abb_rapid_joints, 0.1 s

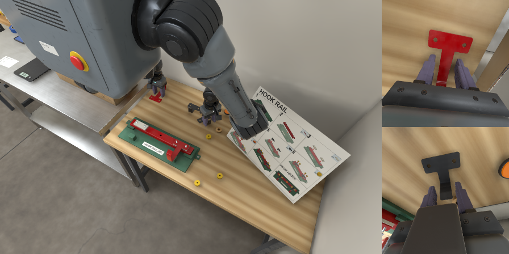R joints 13 30 -48 83 -57 -54 40, 332 -188 35, 0 0 -100, 86 -50 0, 42. L joints -2 -5 -10 73 17 -72 -5, 391 170 12, 0 0 -100, -3 100 0, 42. Torso joints 715. Base. Camera -300 -445 917, 51 30 -81, 50 -87 -1
T_ROB_R: MoveAbsJ [12.8,30.3,-48.4,83.3,-57.0,-54.4,40.3], vmax, fine, tool0;
T_ROB_R: g_MoveTo 41.8;
T_ROB_L: MoveAbsJ [-1.6,-4.8,-9.5,73.4,16.8,-71.8,-5.0], vmax, fine, tool0;
T_ROB_L: g_MoveTo 42.3;
Set_torso [714.7];
Set_base [0.0,0.0,0.0];

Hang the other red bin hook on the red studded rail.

T_ROB_R: g_MoveTo 1.8;
T_ROB_L: g_MoveTo 2.2;
